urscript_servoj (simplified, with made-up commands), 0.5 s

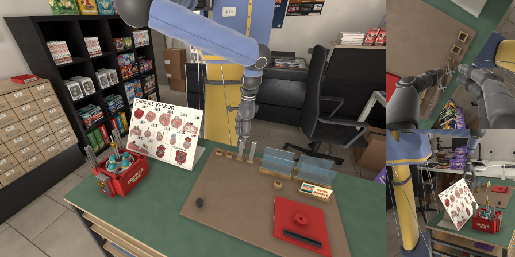R joints 86 20 -115 117 -68 -15 5, 551 -3 163, -1 0 -100, -100 -1 1, 30, tips 0 -27 177, 15 25 178, -15 25 178. Torso joints 933. Base. Camera 1244 -208 650, -84 -4 -55, -3 100 -2
servoj([1.5015, 0.3429, -2.0030, 2.0346, -1.1861, -0.2551, 0.0798])
rq_move(205)
set_thumb([0.000, -0.027, 0.177])
set_index([0.015, 0.025, 0.178])
set_middle([-0.015, 0.025, 0.178])
set_torso([0.933])
set_base([0.000, 0.000, 0.0000])

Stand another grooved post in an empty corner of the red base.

servoj([1.4651, 0.3378, -2.0158, 1.9963, -1.1706, -0.2734, 0.0651])
set_thumb([0.000, -0.027, 0.176])
set_index([0.015, 0.026, 0.178])
set_base([0.000, 0.000, -0.0002])
